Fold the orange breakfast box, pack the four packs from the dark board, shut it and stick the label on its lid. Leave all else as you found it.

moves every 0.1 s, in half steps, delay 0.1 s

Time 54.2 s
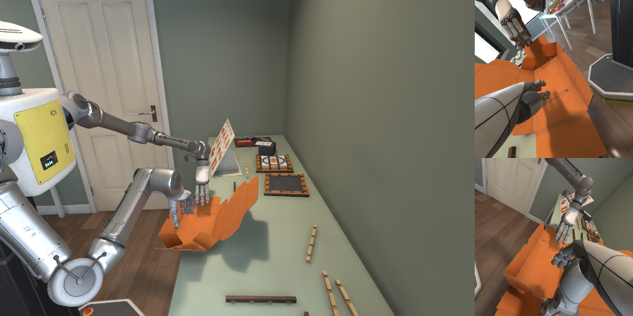C523 R447650463498600495517505598078t511504634i525597636m506599635r489600631e403627369 L452673549499599512492488599038t531395601i529345604m505336612r481344606e370599581

R532556562510490497500i500502500m500501500 L529488601507496500500
R521578539507492497500t500498500m500501500 L541498571
R512590518 L544506546500500500500
R502598504 L529504521
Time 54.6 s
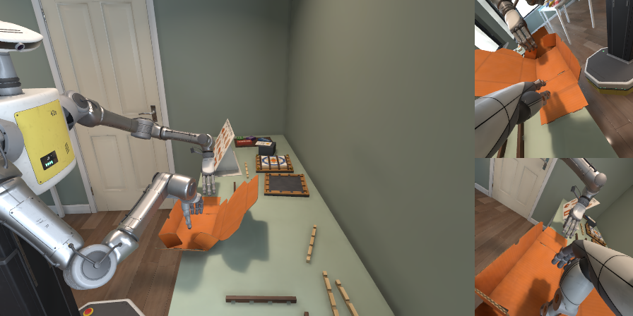C523 R452665473499600499511501599080t511503634i525599636m506599635r489600631e404628377 L460673566498599514490486599039t531395601i529345604m505335610r481344606e378596579

R497596498 L511500505500500500500
R495578497
R495558497
R498542496
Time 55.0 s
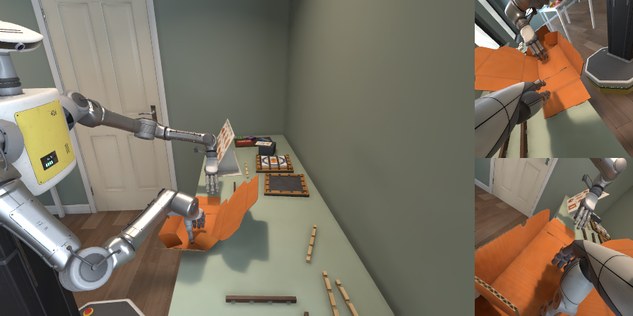C523 R452680473499600499511501599080t511503634i525599636m506599635r489600631e400631378 L461673567498599513490487599039t531395601i529345604m505335610r481344606e380596578

R500532497
hold
R499520494
hold
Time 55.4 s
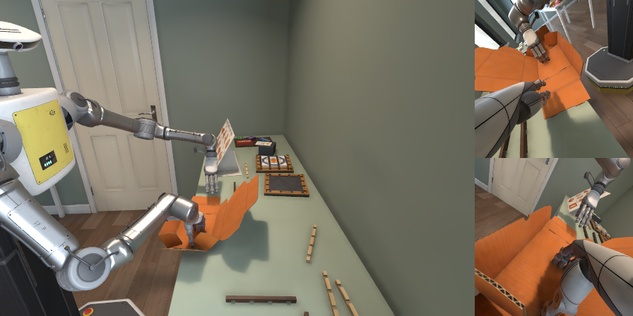C523 R452683473500600501511499599079t511503634i525599636m507598634r489600631e399631379 L461673567499599513490486599039t531395601i529345604m505335610r481344606e380596577

Rm500502501
Rm499503502
hold
Ri499502500m499504502
L501500498
Rt500501500m499505502
hold
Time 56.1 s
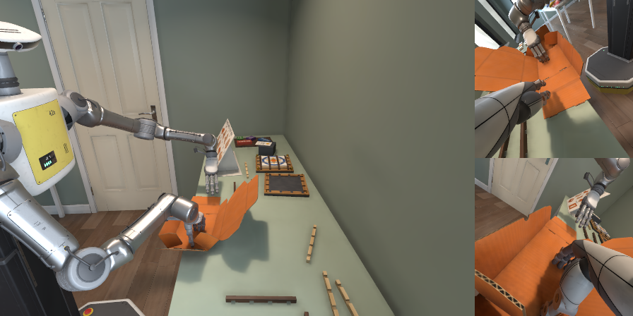C523 R452683474500600501511499599080t511502634i524600636m507597635r489600631e399631379 L461673567498599513490486599039t531395601i529345604m505335610r481344606e380596577

Rm499506502
hold
Ri501500499 L513504499499496492500
Rm499507502 L534514500497490480500
Rt500502500 L557526499494484467500
Ri500500501m499508502 L576534497491480454500
